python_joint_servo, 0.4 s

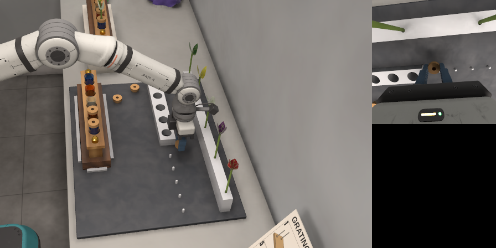R joints 2 62 60 0 58 -2, 766 -20 59, 0 0 -100, 0 -100 0, 29. Torso joints 562. Base. Camera 481 -999 1154, 21 68 -70, 98 -20 9
arm.servo_j([0.028, 1.086, 1.040, 0.003, 1.014, -0.031])
arm.gripper.move(0.029)
torso.move(0.562)
base.move(0.000, 0.000, 0.000)

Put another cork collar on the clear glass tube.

arm.servo_j([-0.027, 0.850, 1.392, 0.003, 0.899, 0.024])
arm.gripper.move(0.000)
